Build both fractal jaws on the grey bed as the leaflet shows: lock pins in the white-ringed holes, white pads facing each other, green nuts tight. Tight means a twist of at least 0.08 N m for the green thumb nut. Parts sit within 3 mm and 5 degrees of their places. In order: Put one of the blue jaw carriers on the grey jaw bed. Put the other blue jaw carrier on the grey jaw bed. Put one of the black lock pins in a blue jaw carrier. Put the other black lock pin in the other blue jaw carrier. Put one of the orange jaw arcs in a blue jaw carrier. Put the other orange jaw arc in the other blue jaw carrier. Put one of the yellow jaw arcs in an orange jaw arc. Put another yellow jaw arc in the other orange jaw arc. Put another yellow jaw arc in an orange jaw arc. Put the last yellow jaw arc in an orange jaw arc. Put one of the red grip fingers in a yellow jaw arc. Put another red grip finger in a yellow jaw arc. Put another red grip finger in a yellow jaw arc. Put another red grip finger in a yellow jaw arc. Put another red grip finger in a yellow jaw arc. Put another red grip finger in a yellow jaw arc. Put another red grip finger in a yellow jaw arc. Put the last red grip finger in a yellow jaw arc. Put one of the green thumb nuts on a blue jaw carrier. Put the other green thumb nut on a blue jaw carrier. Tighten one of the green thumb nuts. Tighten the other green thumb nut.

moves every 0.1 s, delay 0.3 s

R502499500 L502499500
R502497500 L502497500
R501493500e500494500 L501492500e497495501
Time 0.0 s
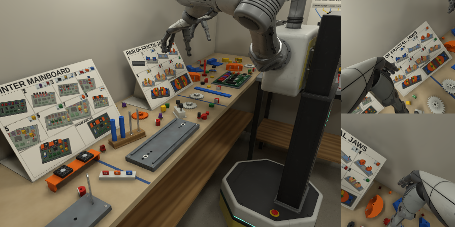C528 R544571632500600500420500560104t509490633i525612635m507613635r489613631e618544681 L510567530500600500580500440104t509510633i525388635m507387635r489387631e562516433

R501486500e500488500 L501486500e497487501
R502480500e500482500 L502480500e497482500
R502475500e500479500 L502475500e497481500
R502475501e500478499 L502474500e497481500
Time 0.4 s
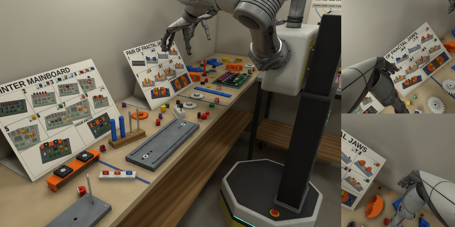C528 R544570632500600500420500560104t509490633i525612635m507613635r489613631e618542681 L510565530500600501580500440104t509510633i525388635m507387635r489387631e562515433

R501477500e499480500 L502477499e497481500
R501477500e499479500 L502477500e497480500
R501477500e500479500 L501477500e496480501
R502479500e500480500 L501479500e497480501
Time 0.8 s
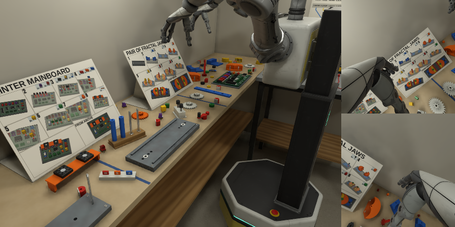C528 R544560632500600500420500560104t509490633i525612635m507613635r489613631e618534681 L510556530500600501580500440104t509510633i525388635m507387635r489387631e562507433

R502480500e500481500 L502479500e497481500
R502479500e500481500 L502479500e497481500
R502478500e500481500 L502478500e497481500
R502479500e500481500 L502479500e497481500
